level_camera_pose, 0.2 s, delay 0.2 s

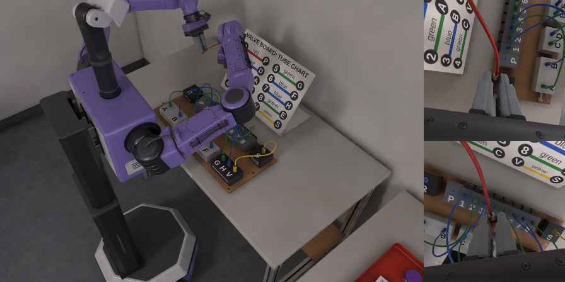R 63 959 1169, 5 99 11, 94 -1 -34, 11. L -56 957 1344, 28 89 -35, -78 1 -62, 11. Base. Camera 2045, -1 76 65, 100 2 0
R516740542505599511594499466011 L486739586528589465422501438011 B500500500

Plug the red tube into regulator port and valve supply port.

R498742550522590539586500450000 L476742589542574447421501439000
